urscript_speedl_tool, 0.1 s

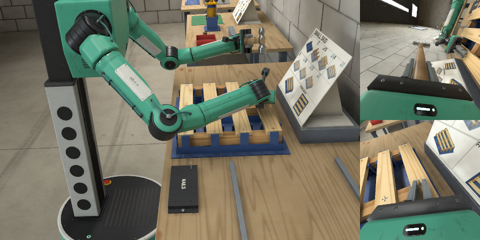R 300 651 1447, 24 52 82, 96 -1 -28, 14. L 286 467 1688, 6 -28 -96, 2 96 -28, 32. Base. Camera 749, -3 45 89, 100 6 0

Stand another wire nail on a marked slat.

speedl(in_tool([-0.002, -0.004, -0.118, 0.00, 0.00, 0.00]), a=5) # right
rq_move(223) # right
speedl(in_tool([-0.002, 0.007, 0.010, -0.16, 0.07, -0.03]), a=5) # left
rq_move(255) # left
set_base([0.000, 0.000, 0.00])
